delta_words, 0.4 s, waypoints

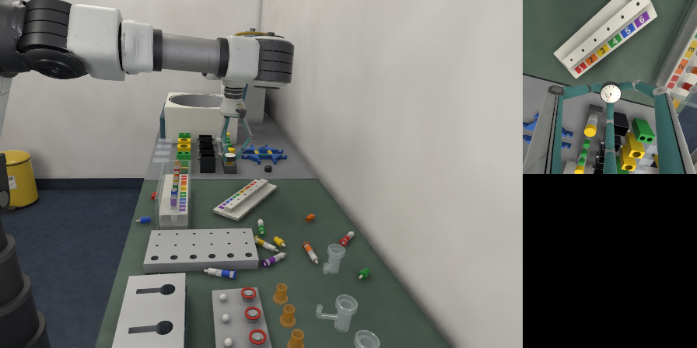R -73 423 1089, 0 100 -1, -100 0 6, 35, tips 0 -22 198, 21 13 199, -21 13 199. Base. Camera 541, 3 40 91, 100 -8 0

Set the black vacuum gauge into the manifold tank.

R left 75 up 16 away 1 ccw 49 tipleft 1 close 15t500520494i472483489m528485489 B500500500
